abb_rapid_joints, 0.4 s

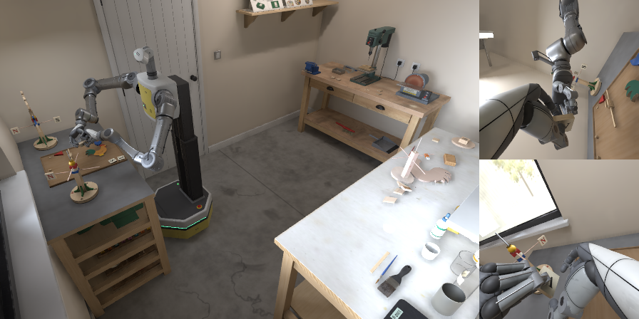R joints 57 63 -81 120 20 -20 132, 586 -50 1062, -13 84 -53, 99 5 -16, 36, tips 13 14 126, 16 87 127, 7 47 80, -11 43 71. L joints 36 40 -61 123 -7 -35 26, 582 -27 1080, 69 -31 -65, -14 82 -55, 0, tips 18 -40 122, 19 -62 124, 7 -49 68, -11 -47 60. Torso joints 824. Base. Camera 750 1804 2081, -50 -63 -59, -78 62 0
T_ROB_R: MoveAbsJ [56.6,62.8,-81.4,120.4,20.1,-20.4,131.5], vmax, fine, tool0;
T_ROB_R: g_MoveTo 36.1;
T_ROB_R: Set_thumb [13.4,14.5,126.2];
T_ROB_R: Set_index [15.8,86.8,127.1];
T_ROB_R: Set_middle [6.6,46.8,79.8];
T_ROB_R: Set_ring [-10.6,43.3,71.2];
T_ROB_L: MoveAbsJ [36.3,39.7,-60.9,123.3,-6.8,-34.8,25.9], vmax, fine, tool0;
T_ROB_L: g_MoveTo 0.0;
T_ROB_L: Set_thumb [17.9,-39.6,122.2];
T_ROB_L: Set_index [19.0,-62.4,123.5];
T_ROB_L: Set_middle [7.2,-48.6,67.8];
T_ROB_L: Set_ring [-10.6,-47.1,60.1];
Set_torso [823.8];
Set_base [0.0,0.0,0.0];

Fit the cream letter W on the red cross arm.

T_ROB_R: MoveAbsJ [59.0,68.3,-83.9,119.2,24.8,-13.8,128.4], vmax, fine, tool0;
T_ROB_R: g_MoveTo 36.4;
T_ROB_R: Set_thumb [13.6,14.3,126.2];
T_ROB_R: Set_index [15.9,86.8,127.2];
T_ROB_R: Set_middle [6.6,46.6,80.1];
T_ROB_R: Set_ring [-10.6,43.2,71.4];
T_ROB_L: MoveAbsJ [40.8,42.0,-61.0,127.0,-1.9,-41.2,27.3], vmax, fine, tool0;
T_ROB_L: Set_thumb [18.8,-51.2,118.1];
T_ROB_L: Set_index [21.1,-51.7,117.9];
T_ROB_L: Set_middle [7.2,-48.6,67.7];
Set_base [0.0,0.1,0.0];
